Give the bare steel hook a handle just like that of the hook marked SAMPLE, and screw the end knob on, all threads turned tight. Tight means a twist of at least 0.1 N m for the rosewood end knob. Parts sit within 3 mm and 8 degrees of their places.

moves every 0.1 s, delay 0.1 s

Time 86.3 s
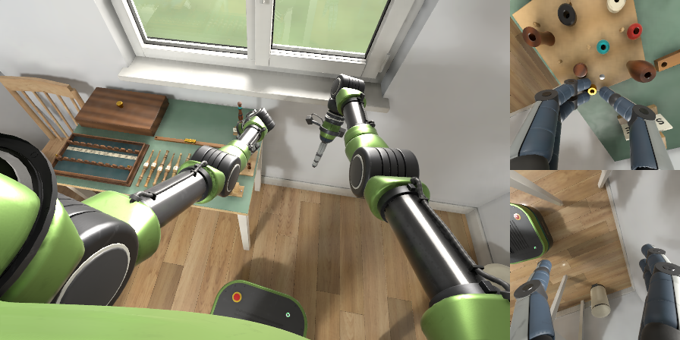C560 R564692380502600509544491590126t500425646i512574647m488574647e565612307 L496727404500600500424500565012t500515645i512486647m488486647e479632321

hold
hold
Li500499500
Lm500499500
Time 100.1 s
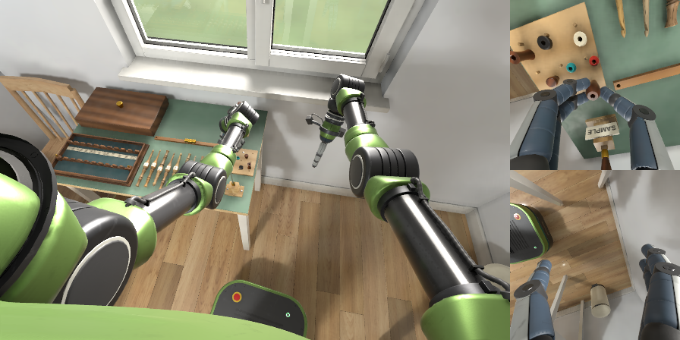C560 R565692380502600509544491590126t500425646i512574647m488574647e565612307 L480721404500600500415500552012t500515645i512485646m488486647e471640315

L502462478
L503459466t500495498
L504458455i500504499
L504457450500500500500
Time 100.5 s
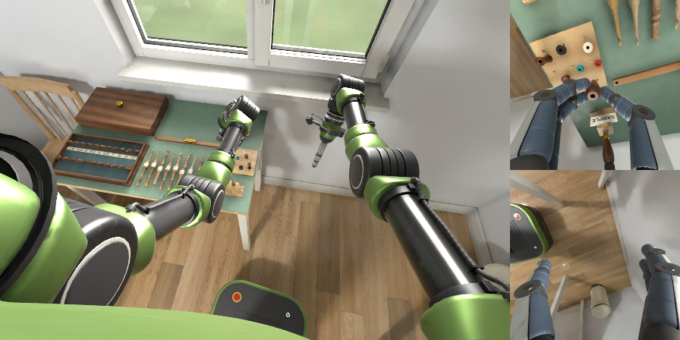C560 R565692380502600509544491590126t500425646i512574647m488574647e565612307 L480712400500600500415500552012t500515645i512485646m488486647e469646306

L504457448m500505498
L504457448
L504457448
L505458449
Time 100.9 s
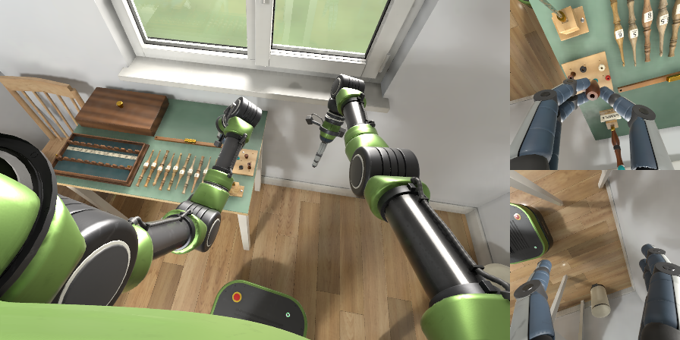C560 R565692380502600509544491590126t500425646i512574647m488574647e565612307 L482698385500600501415500552012t500514645i512485646m488486647e466653293

L504461452
L504465457
L503472465
L502478474
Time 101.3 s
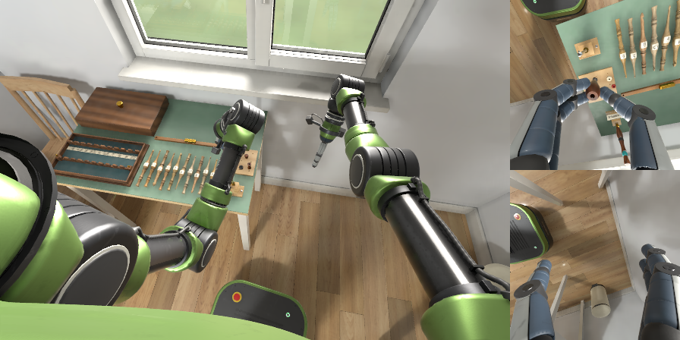C560 R565692380502600509544491590126t500425646i512574647m488574647e565612307 L483683367500600501415500552012t500514645i512485646m488486647e464657283

L501485482
L501489488
L501493491
L501495494
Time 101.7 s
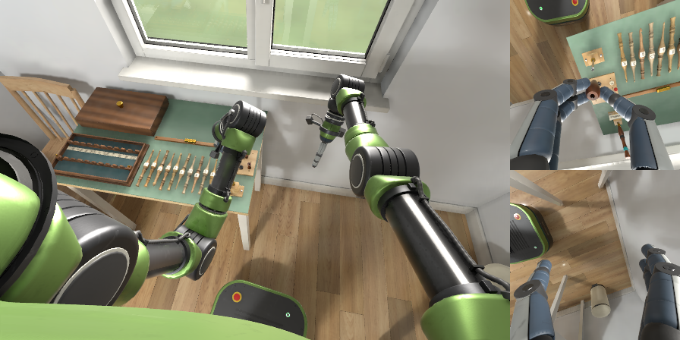C560 R565692380502600509544491590126t500425646i512574647m488574647e565612307 L483677361500600501415500552012t500514645i512485646m488486647e464658280

L500497495
hold
L500498497
hold
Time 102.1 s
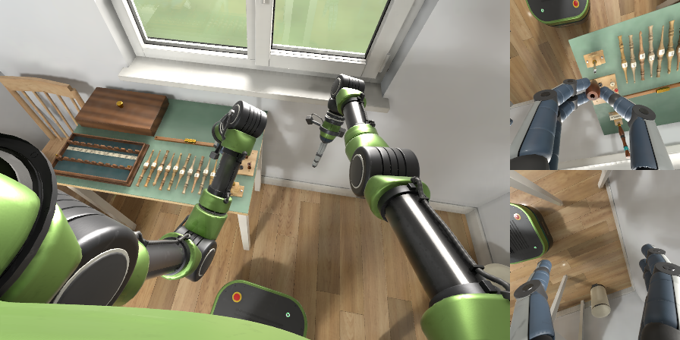C560 R565692380502600509544491590126t500425646i512574647m488574647e565612307 L483676359500600500415500552012t500514645i512485646m488486647e464658280

hold
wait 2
L498502496
L496504493
L494507490
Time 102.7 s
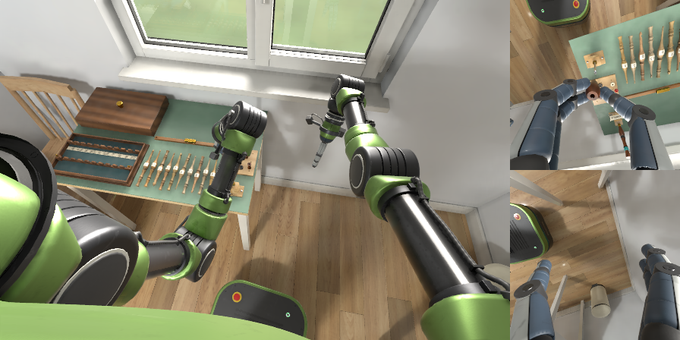C560 R565692380502600509544491590126t500425646i512574647m488574647e565612307 L483676358500600500415500552012t500514645i512485646m488486647e464658279

L494508490
L496509492
L498508496
L499506498
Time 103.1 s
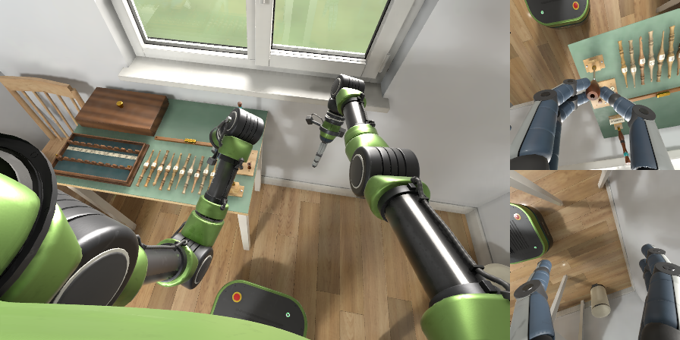C560 R565692380502600509544491590126t500425646i512574647m488574647e565612307 L482679356500600500415500552012t500514645i512485646m488486647e462659276

L500505499
L500504499
hold
hold
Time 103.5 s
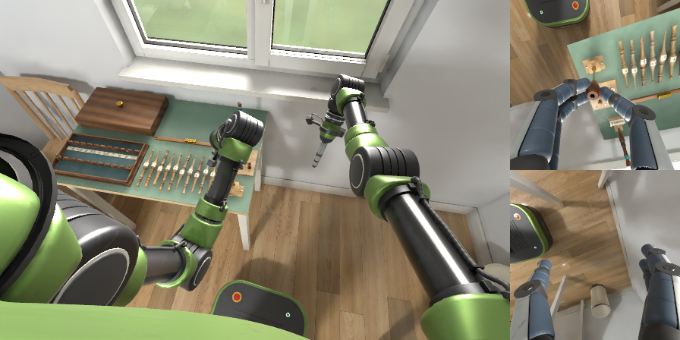C560 R565692380502600509544491590126t500425646i512574647m488574647e565612307 L481681356500600500415500552012t500514645i512485646m488486647e461659275

hold
L500507499
L500516499
L501528500
L501536500
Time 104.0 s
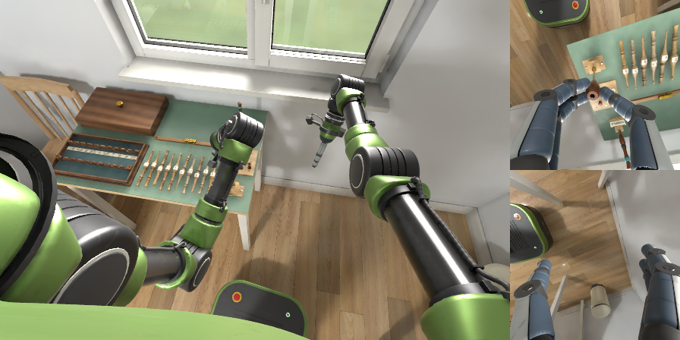C560 R565692380502600509544491590126t500425646i512574647m488574647e565612307 L481682356500600500415500552012t500514645i512485646m488486647e461659274

L501541500
L501542500
L501539500
L501533500
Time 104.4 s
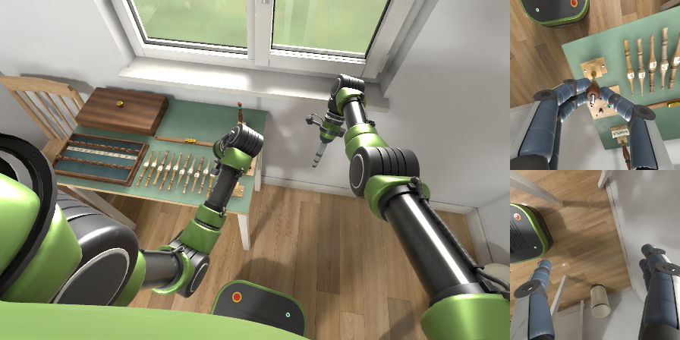C560 R565692380502600509544491590126t500425646i512574647m488574647e565612307 L482694356500600500415500552012t500514645i512485646m488486647e460660271

L501524500
L500516499
L500509499
Lt500497499m500503499
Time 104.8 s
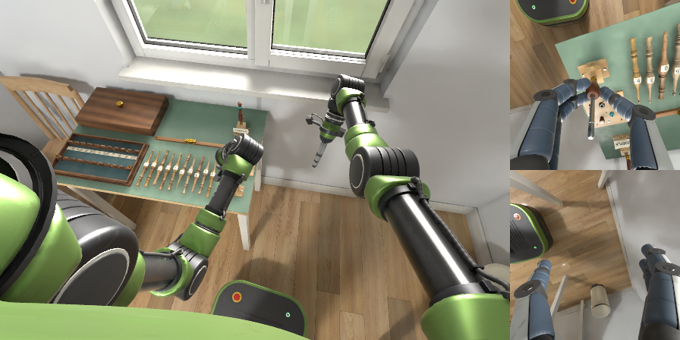C560 R565692380502600509544491590126t500425646i512574647m488574647e565612307 L482705356500600500415500552012t500514645i512485646m488486647e459660270

L500501499t500499500i500501500m500501500
Lt500501500i500499500m500499500
Lt500502500i500498500m500498500
Lt500503500i500496500m500496500
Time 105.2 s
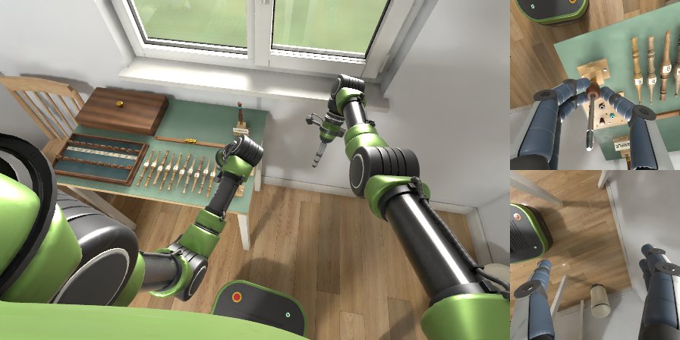C560 R565692380502600509544491590126t500425646i512574647m488574647e565612307 L482706357500600500415500552014t500516645i512484647m488485647e459660270

Lt500504500i500495500m500495500
Lt500508500i500492500m500492500
Li500495500
hold
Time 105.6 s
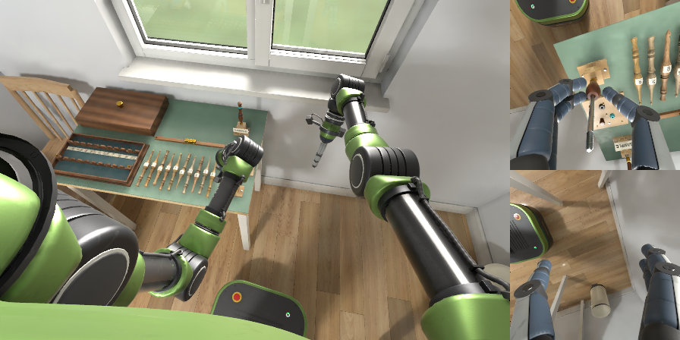C560 R565692380502600509544491590126t500425646i512574647m488574647e565612307 L482706356500600500415500552026t500521645i512478647m488479647e459660270

Li500499500
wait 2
L500493499
L500484499
L500467499
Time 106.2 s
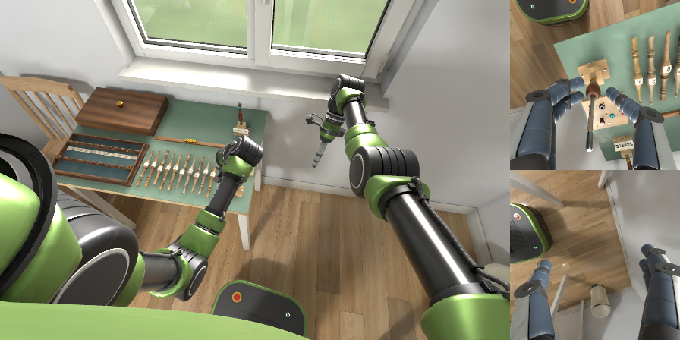C560 R565692380502600509544491590126t500425646i512574647m488574647e565612307 L482706356500600500415500552031t500525645i512476647m488476647e459660270

L500454499
L500447499
L501448500500501500500
L502459506500503500500
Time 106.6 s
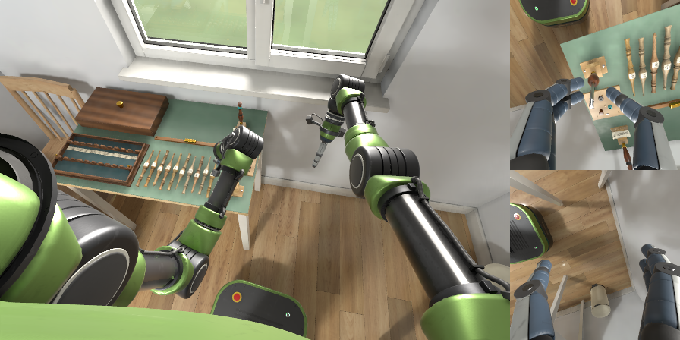C560 R565692380502600509544491590126t500425646i512574647m488574647e565612307 L482694356500600500415500552031t500525645i512476647m488476647e460660272

L504472515500507500500t500496500i500504500m500505500
L507490529499513500500t500495500i500505500
L510507541500519501500i500505500m500505500
L511525544500521500500t500499500i500501500m500502500
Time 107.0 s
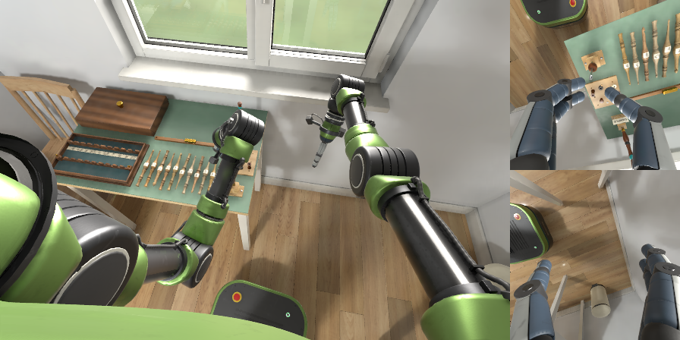C560 R565692380502600509544491590126t500425646i512574647m488574647e565612307 L483683361500600500418500558026t500522645i512479647m488479647e462658278

L510539542501521500500t500495499i500504499m500504499
L508550535501519500500t500499500i500501500m500501500
L507556528501517500500t500496499i500504499m500504499
L506556521501514499500t500499500i500501500m500501500
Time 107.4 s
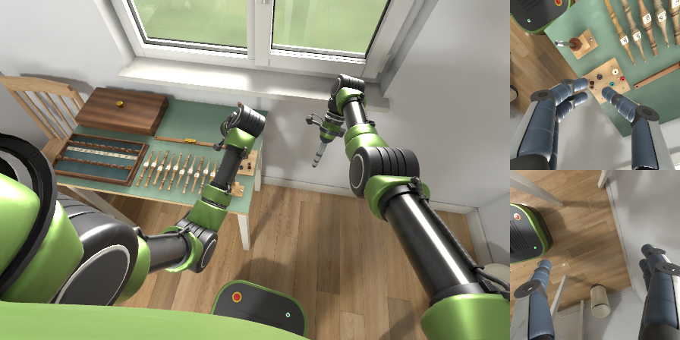C560 R565692380502600509544491590126t500425646i512574647m488574647e565612307 L486691373500600499432500573019t500519645i512482646m488482646e464657284

L505552516501511499500t500500501m500500501
L503543511501508499500t500501501i500499501m500499501
L502532507501505500500m500499500
L501521503501503500500
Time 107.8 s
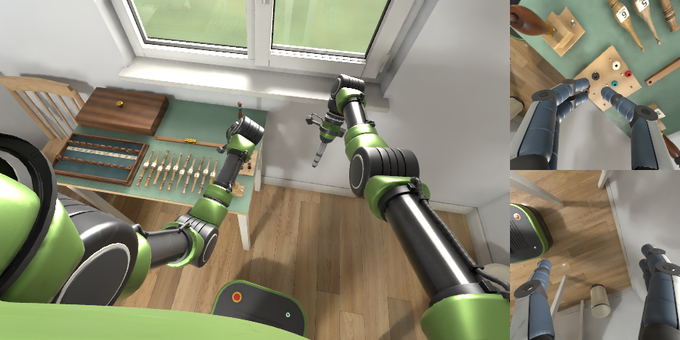C560 R565692380502600509544491590126t500425646i512574647m488574647e565612307 L488709381500600499444501583017t500518645i512483646m488483647e465656287

L501513501
L500508499
L500505499
hold
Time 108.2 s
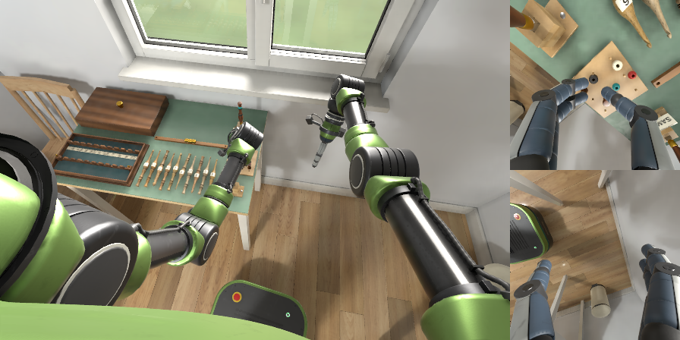C560 R565692380502600509544491590126t500425646i512574647m488574647e565612307 L489717382500600500447500585018t500518646i512482647m488483646e465655287

L500501499
hold
hold
hold
L500507499500499500500
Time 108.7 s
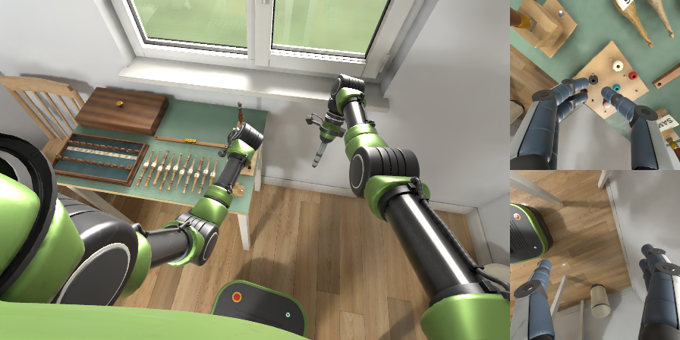C560 R565692380502600509544491590126t500425646i512574647m488574647e565612307 L489717382500600500447500585018t500518646i512482647m488483646e465655287

L500515498500498500500
L500522498
L500523498500498500500
L500519499
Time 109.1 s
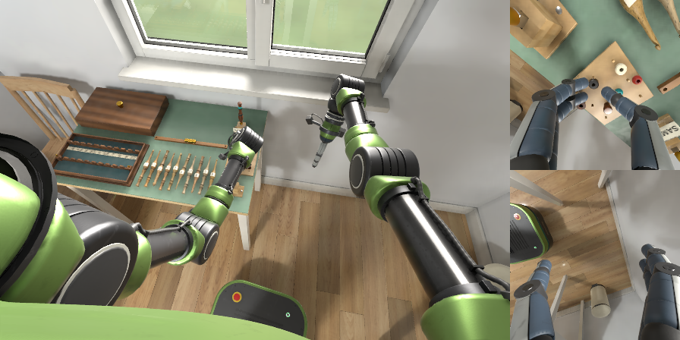C560 R565692380502600509544491590126t500425646i512574647m488574647e565612307 L489722382500600500446500584018t500518646i512482647m488483646e465655288

L500514499
L500508499
L500505499
hold
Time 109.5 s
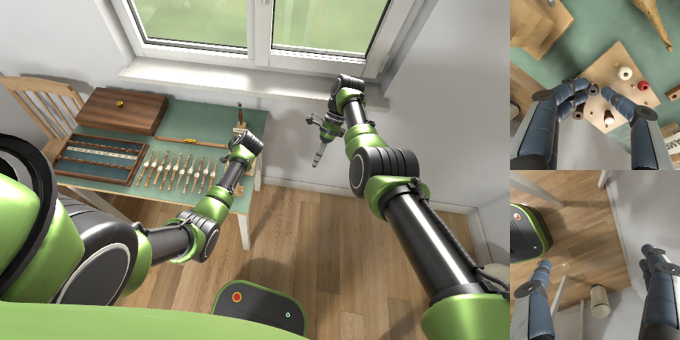C560 R565692380502600509544491590126t500425646i512574647m488574647e565612307 L489727382500600500445500584018t500518646i512482647m488483646e466655289

Lt500501500
hold
Li500501500
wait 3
Lt500497500i500505500m500504500
L500501499t500496500
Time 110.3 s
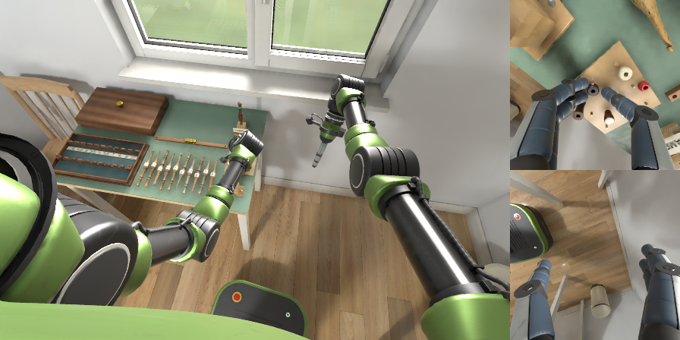C560 R565692380502600509544491590126t500425646i512574647m488574647e565612308 L489727383500600500445500584018t500518645i512482647m488483646e466655290

Li500505500m500505500
Lt500496500i500505500m500505500
Lt500496500i500505500m500505500
Lt500495500i500501500m500505500
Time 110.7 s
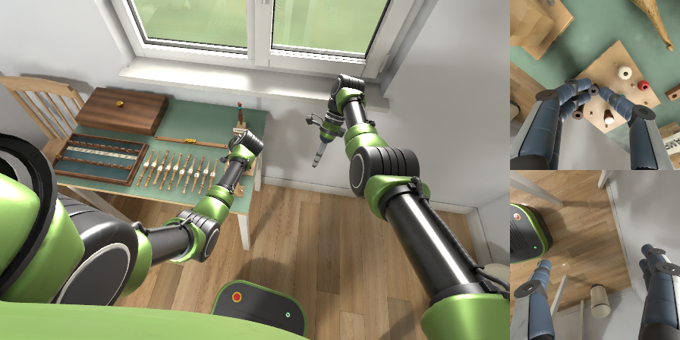C560 R565692380502600509544491590126t500425646i512574647m488574647e565612307 L489727383500600500445500584011t500515645i512486647m488487647e466655289

L499502498t500498499i500502499m500501499
Lt500496498i500504498m500503498
Lt500495498i500505498
Lt500495498i500506498m500505498
Lm500504499
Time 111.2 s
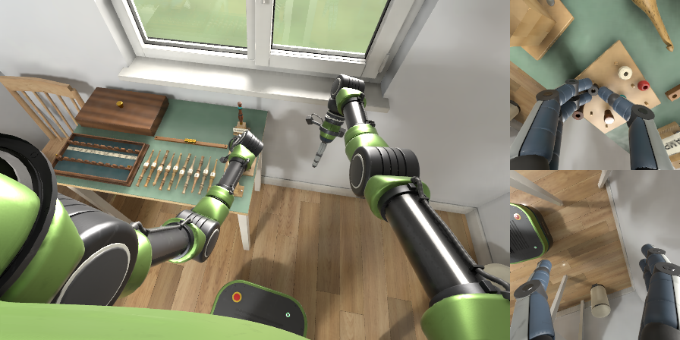C560 R565692380502600509544491590126t500425646i512574647m488574647e565612307 L489727383500600500445500584008t500513645i512487646m488489646e466655289

hold
hold
L499496498
L499490498
